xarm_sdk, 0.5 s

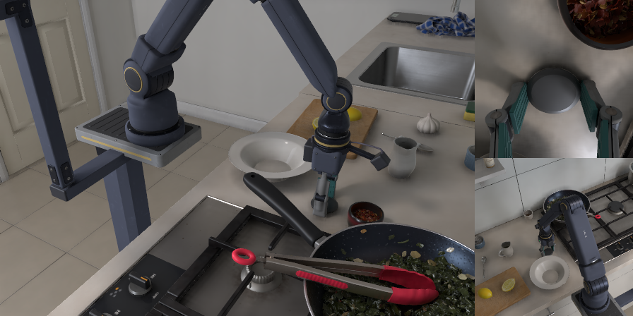R 505 33 7, 0 0 -100, 10 -100 0, 53. Camera 702 -638 526, -43 73 -52, 86 50 -1
arm.set_servo_cartesian([505.3, 32.7, 7.2, -180.0, 0.0, 5.5])
arm.set_gripper_position(474)

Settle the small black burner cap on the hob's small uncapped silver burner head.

arm.set_servo_cartesian([505.4, 32.6, 7.5, -180.0, -0.2, 5.5])
arm.set_gripper_position(388)
